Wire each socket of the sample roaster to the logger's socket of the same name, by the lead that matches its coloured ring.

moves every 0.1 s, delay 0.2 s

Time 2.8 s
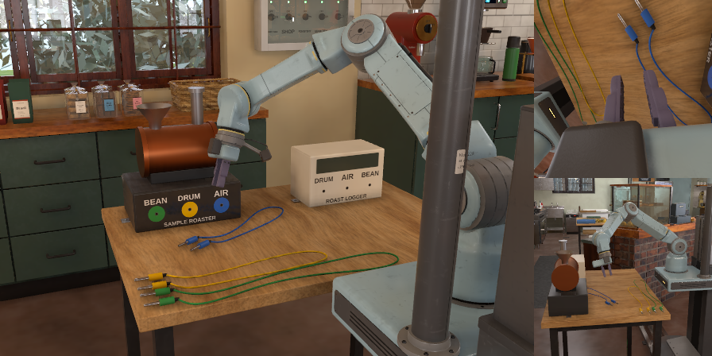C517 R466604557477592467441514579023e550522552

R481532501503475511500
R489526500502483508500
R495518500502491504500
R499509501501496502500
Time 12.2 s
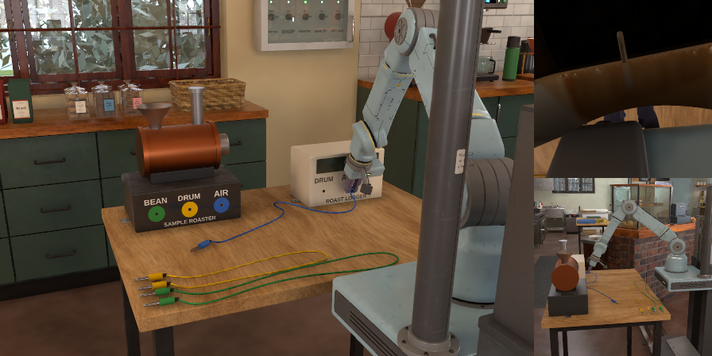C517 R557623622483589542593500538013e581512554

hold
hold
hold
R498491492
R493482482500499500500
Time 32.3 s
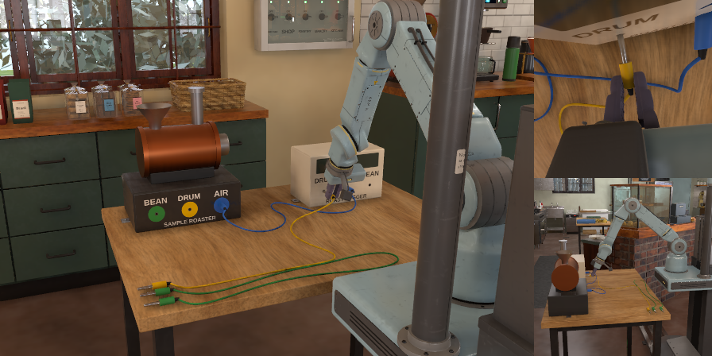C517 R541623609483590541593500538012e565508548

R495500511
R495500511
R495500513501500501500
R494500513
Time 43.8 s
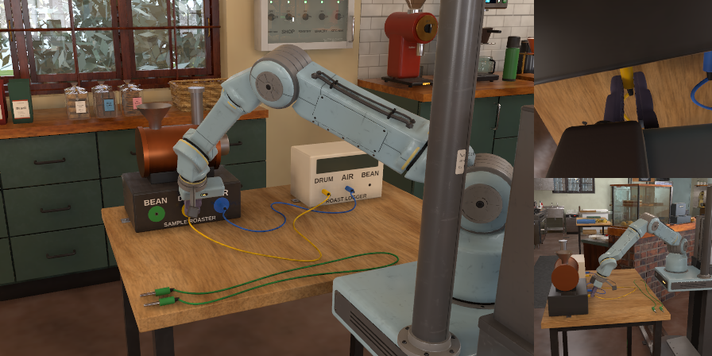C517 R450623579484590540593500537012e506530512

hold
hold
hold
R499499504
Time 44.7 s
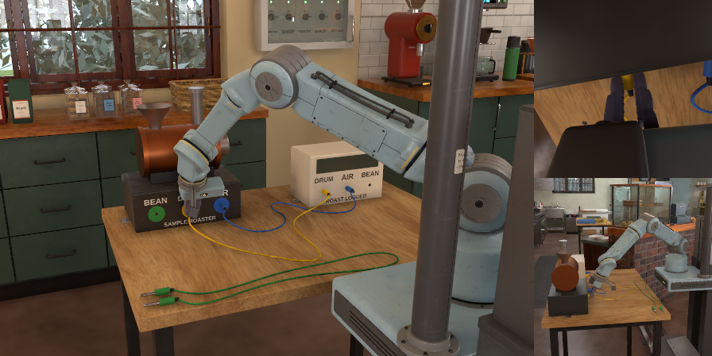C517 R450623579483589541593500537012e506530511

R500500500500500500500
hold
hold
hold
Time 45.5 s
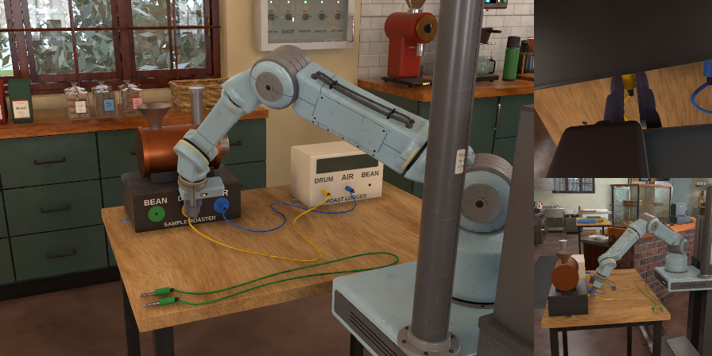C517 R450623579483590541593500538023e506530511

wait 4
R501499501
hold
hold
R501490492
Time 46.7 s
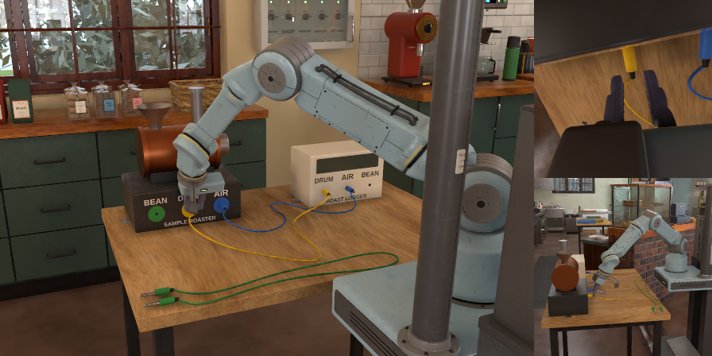C517 R450616570482590540591499542023e508522506

R501490451495472495500
R501495453496470496500
R501496452496469497500
R501498452496469498500
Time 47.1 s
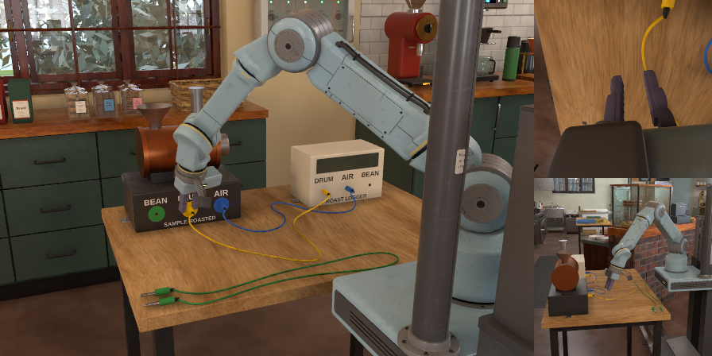C517 R451611550476594526568497573023e516510504

R501500454497470499500
R501501454497470501500
R501501454497470502500
R502503455498470504500
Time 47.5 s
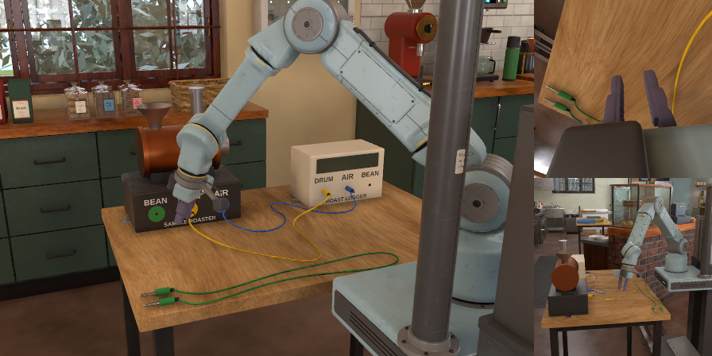C517 R451611526469595507523501597023e522505508

R501506454499470505500
R501509455499471506500
R501512457500473507500
R502515462500479506500
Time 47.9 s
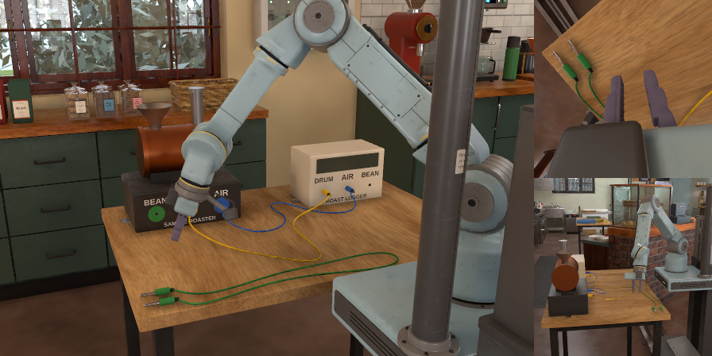C517 R452614507462592490479502598023e525506514

R501518466500487504500
R500516476500494502500
R500512486
R501506495
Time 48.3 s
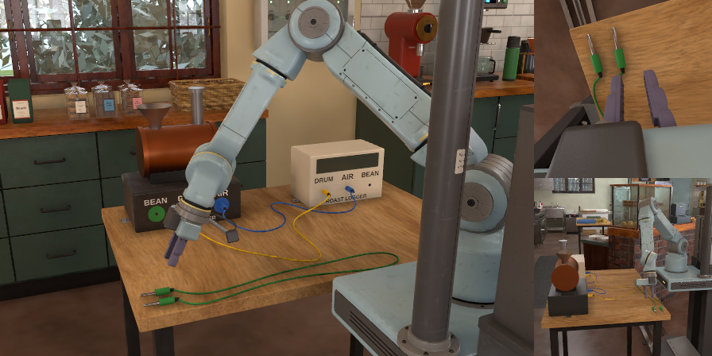C517 R452620495460590484462500592023e521509513

hold
hold
hold
hold
hold
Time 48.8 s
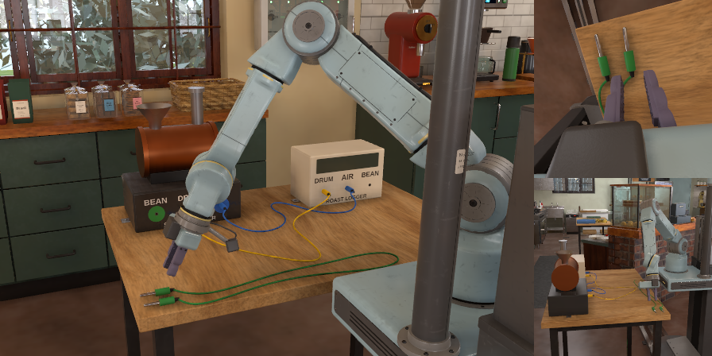C517 R452622494460590484462500593023e520510512

R499500500
hold
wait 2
R496508498
R493516496
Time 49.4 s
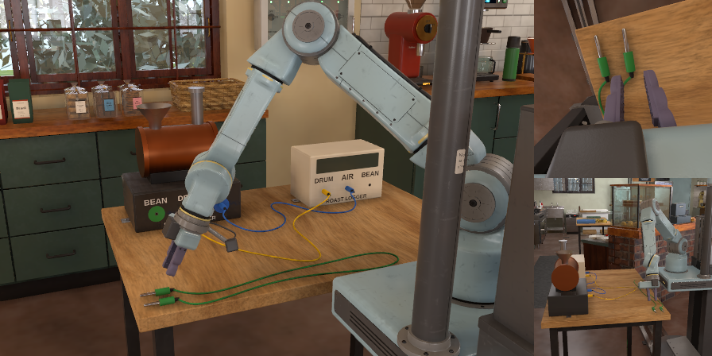C517 R452622494460590484462500593023e520510512

R494521497
R498519499
R500515500
R500511500
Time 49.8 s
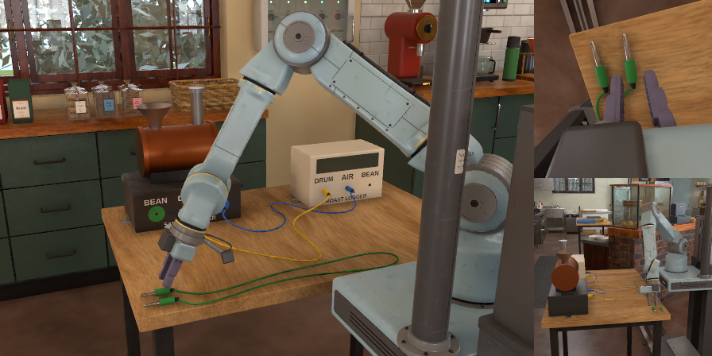C517 R450629492460590484462500593023e515516511

R500506500
hold
hold
hold
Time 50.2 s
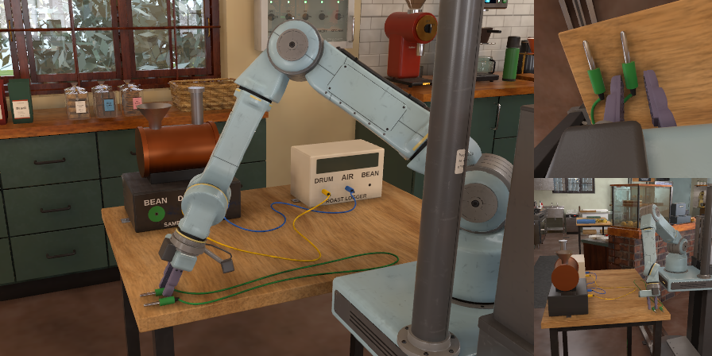C517 R450632492460590484462500593023e513518511

R500500500500499500477
hold
hold
hold
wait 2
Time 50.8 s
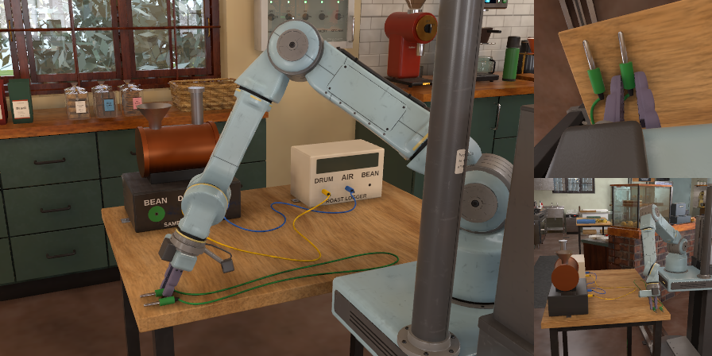C517 R450632492460590483461500592013e513518511

hold
hold
R502489502
R506479505500501500500
R517472516500503500500
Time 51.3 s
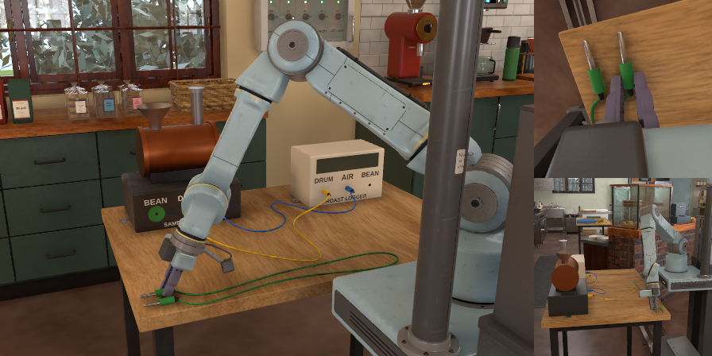C517 R450631493460590483461500592013e514517511

R527470526499505499500
R536475535499508497500
R541483540500512496500
R543491541500515495500
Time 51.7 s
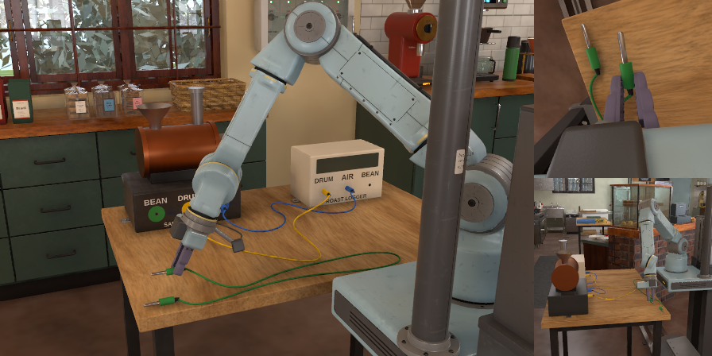C517 R459620501460590485467501594013e527506517

R544494541499517495500
R544497542500518495500
R544498542500518496500
R543499542501518497500
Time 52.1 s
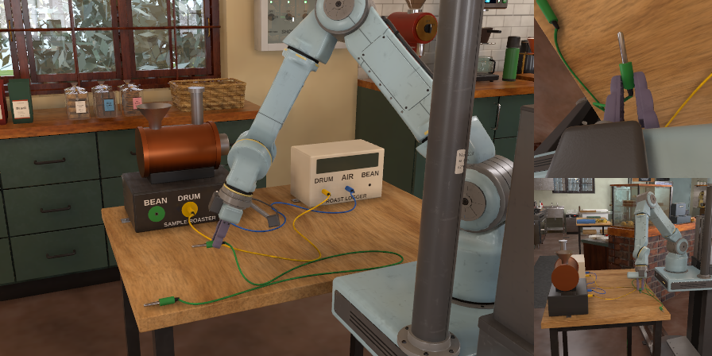C517 R478616519463593494490503599012e540498521

R544499544501519497500
R544499543501519497500
R545499543501518498500
R545499543501518499500
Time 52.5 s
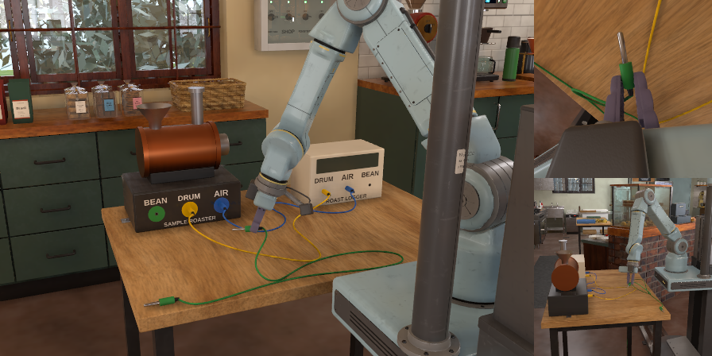C517 R497615537467594504518502598012e550494524

R544499543501518499500
R544499543502519499500
R544499543502519500500
R544498542502518501500
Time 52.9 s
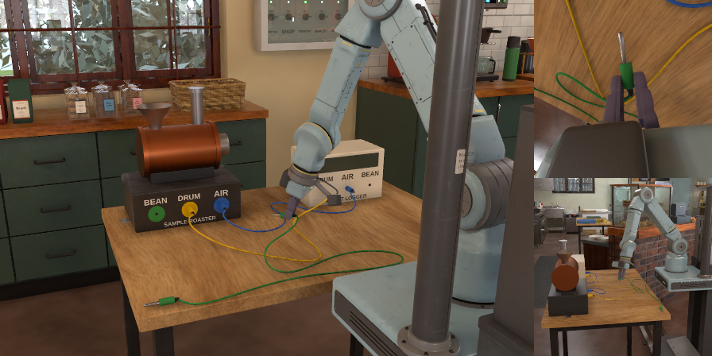C517 R519615558472595516547499588012e561493529

R544499543502518501500
R544499543503519501500
R545499544503519502500
R545500544503518502500
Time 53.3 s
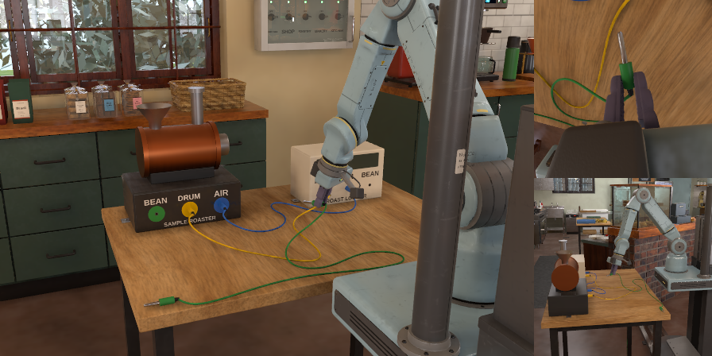C517 R538614576476594526570498572012e572494534

R544501545503518503500
R542503545503517503500
R542505545503516503500
R539509544503512503500
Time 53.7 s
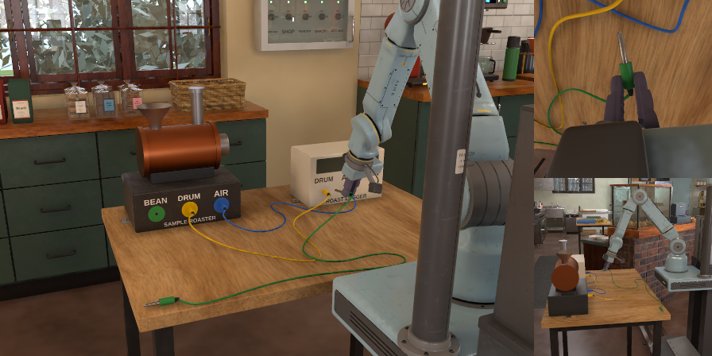C517 R554614593480592534585498553012e583497541

R533513541502508502500
R525514534501505501500
R516514526
R509511516
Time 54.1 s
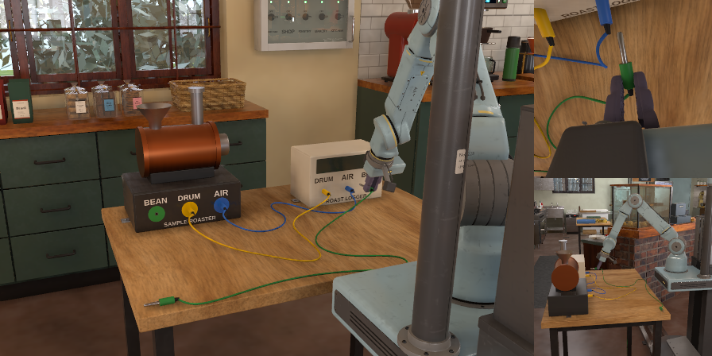C517 R571620613483590540592500538012e594506549

R504507509
R501503504
hold
hold
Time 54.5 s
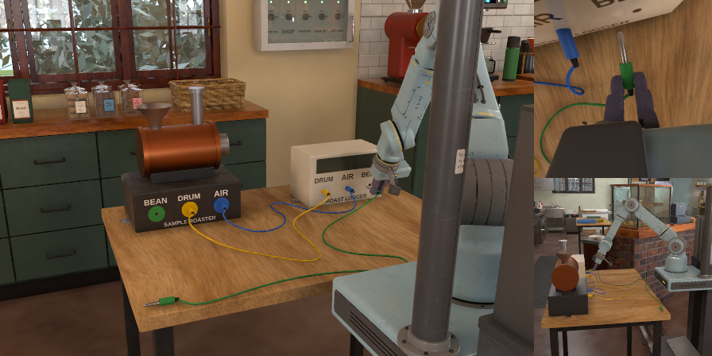C517 R574623617483590540593500538012e596510553

hold
hold
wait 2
R501500499
hold
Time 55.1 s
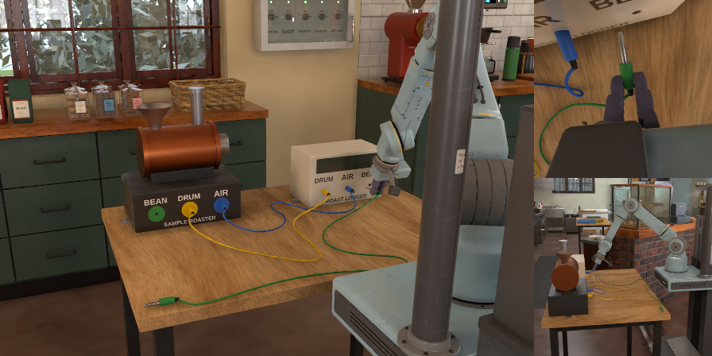C517 R574623618483590540592500538012e596510553

hold
hold
R502500502
R504500504
R506500506
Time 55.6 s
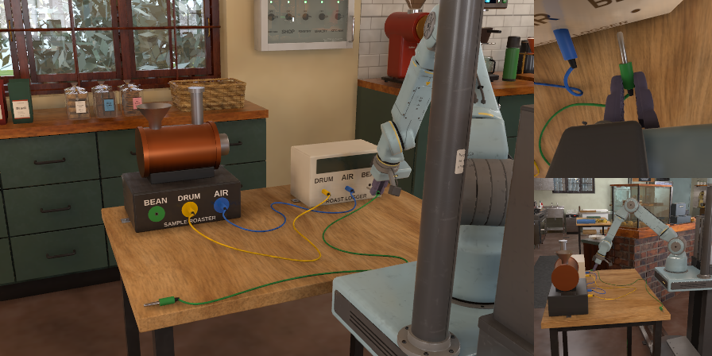C517 R574623618483590540592500538012e596510553

R507499506
R505499506
R503500506
R500500506
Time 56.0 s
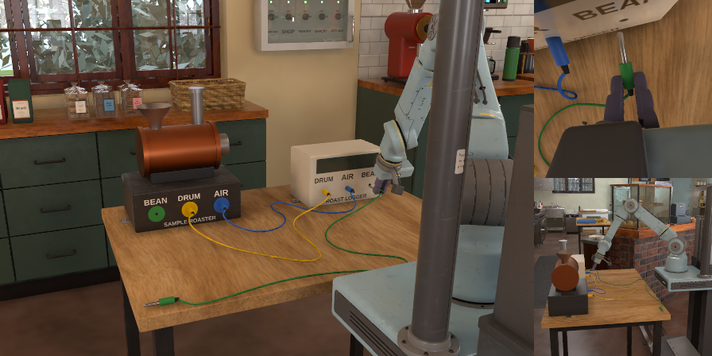C517 R577623620483590540593500538012e599511554

R498500507
R496500508
R495501510
R495500510
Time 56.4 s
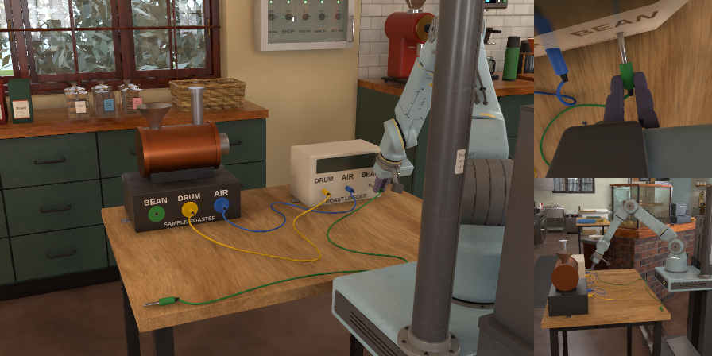C517 R576623623483590540593500538013e598513555

R495500510
R495500512501500500500
R494499512
R493499515
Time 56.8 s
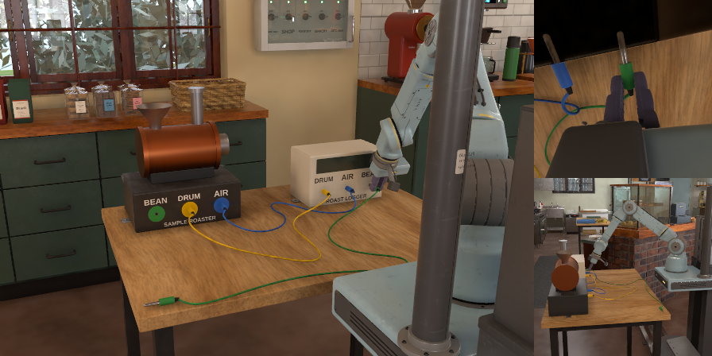C517 R575623626484591539593500537013e597514556

R492500517
R493500516503499501500
R494500513
hold
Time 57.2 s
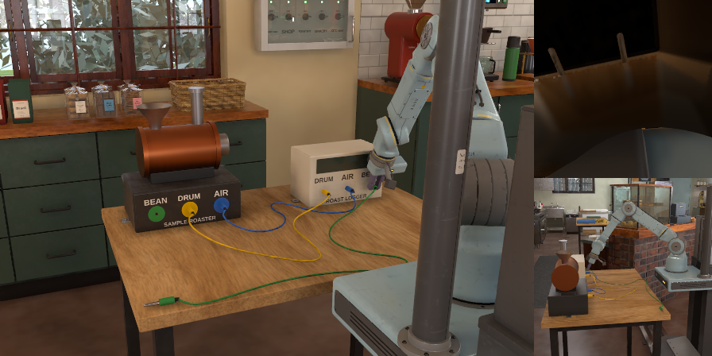C517 R574623629484591539593500537013e596516557

hold
R497500505
R500500500
R500500498502499501500
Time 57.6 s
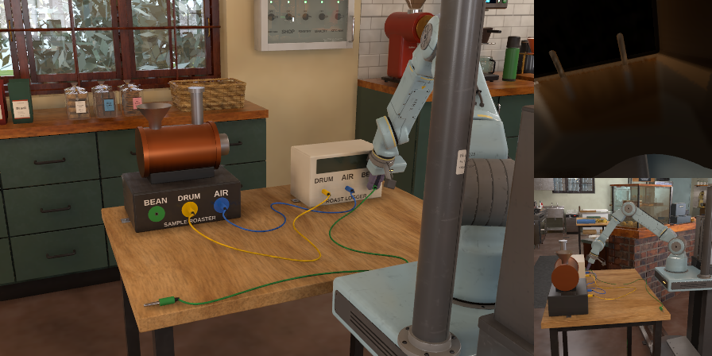C517 R574623629484591539593500537013e596516557

hold
R500500498500500500500
hold
hold
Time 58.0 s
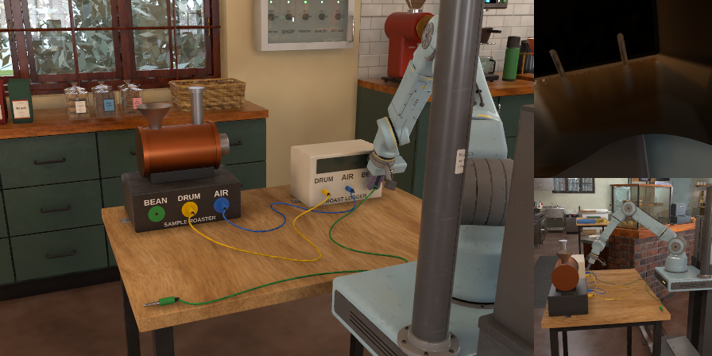C517 R574623629484590540593500538012e596516557

R500500500
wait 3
R500500500500500500510
hold
hold
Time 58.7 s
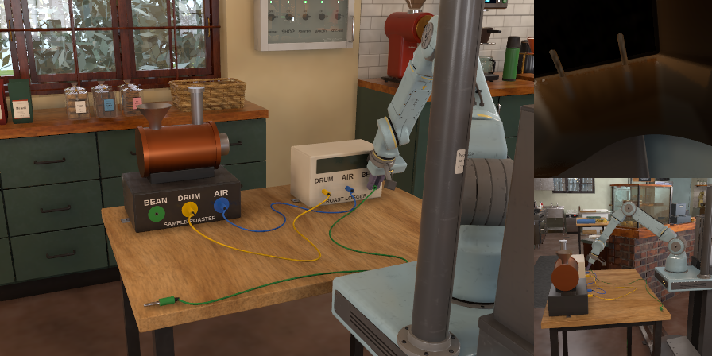C517 R574623629484590540593500538020e596516557

hold
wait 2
R499492492
R495483483
R485478470500498500500
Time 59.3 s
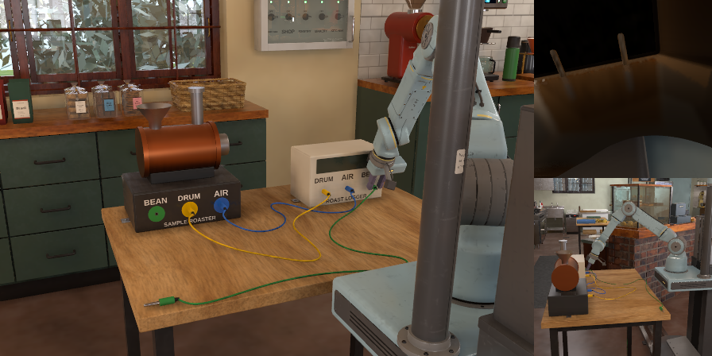C517 R574623629484590540593500538023e596514556

R475480460499496499500
R467484453498493498500
R462489450498489497500
R460494450497485497500
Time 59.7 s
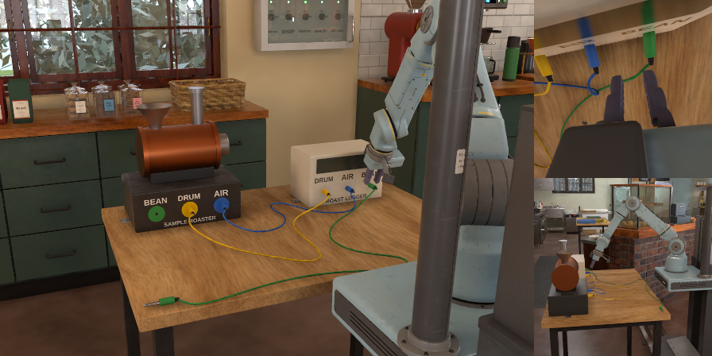C517 R566614615483591539591499541023e589502546

R458497450497482497500
R458498450497481497500
R458499450497481497500
R459500451497482498500
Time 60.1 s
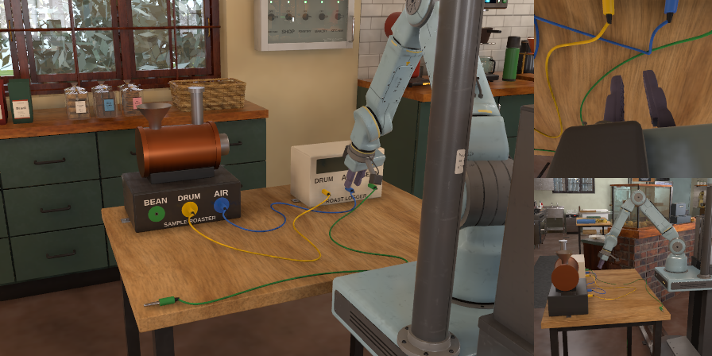C517 R548612593479593531579497561023e579495538

R459500452497482498500
R458500451497481499500
R458499450497481499500
R459500451498481500500
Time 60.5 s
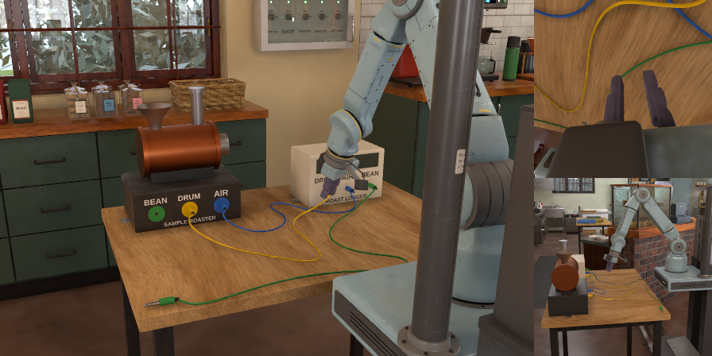C517 R530611572475594521559498580023e570492531

R459500451498481500500
R459499451498481501500
R458499451499481502500
R459500452499482502500
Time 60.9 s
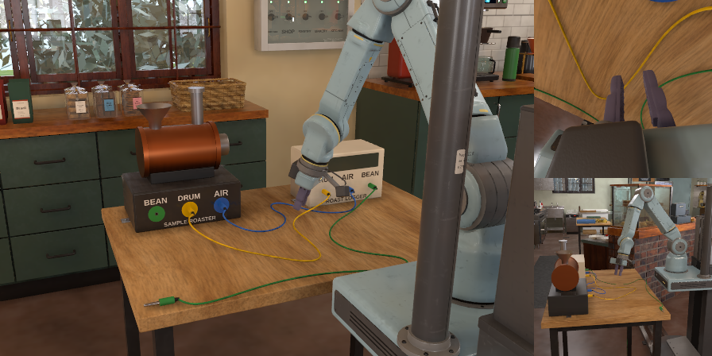C517 R512611551471595510534500594023e560491526

R459500451499482502500
R459499451499481503500
R458499451499481503500
R459501453499482504500
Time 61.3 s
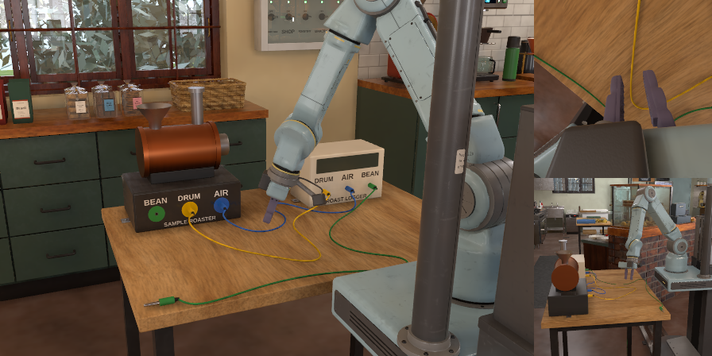C517 R495611529467594501507502600023e550492521

R459502452500482505500
R459504452500483505500
R460507452500484504500
R462511455500487504500
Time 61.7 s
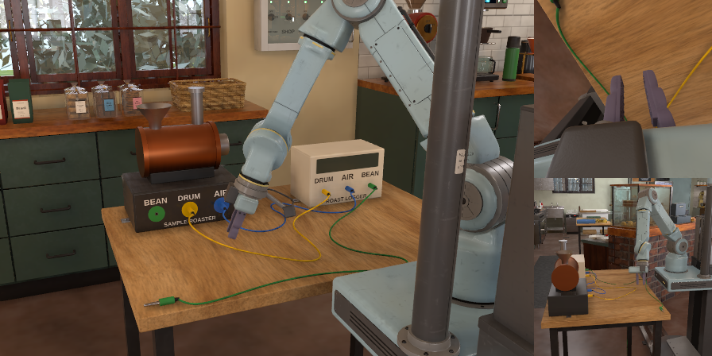C517 R477611509462592490479502598023e538497516

R465514459500491503500
R472517467500495502500
R480517476
R489513486
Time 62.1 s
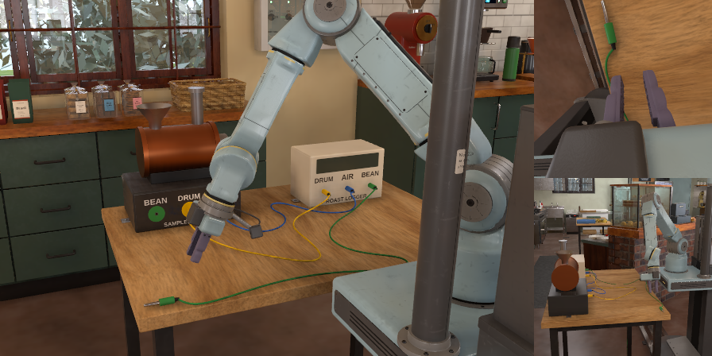C517 R460617490460590483462501593023e524504508

R494508493
R498504498
hold
R500500500
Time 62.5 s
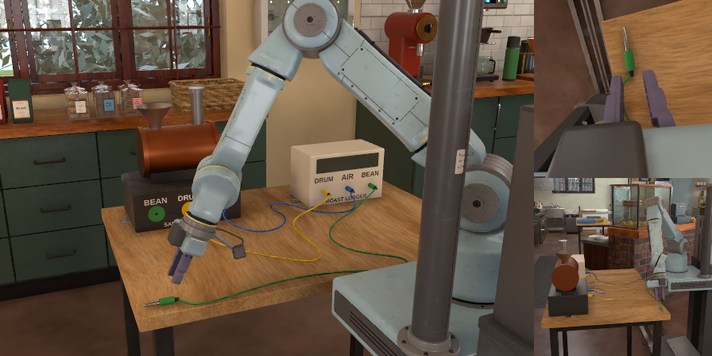C517 R456622484460590483462500592023e519507504

hold
R499501500
R496507498
R494515497
R495520498
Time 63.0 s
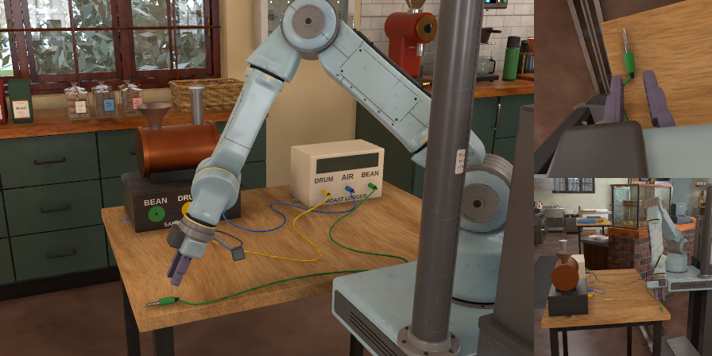C517 R455623484460590483462500593023e518508504

R498520499
R499515499
R500510500
R500505501
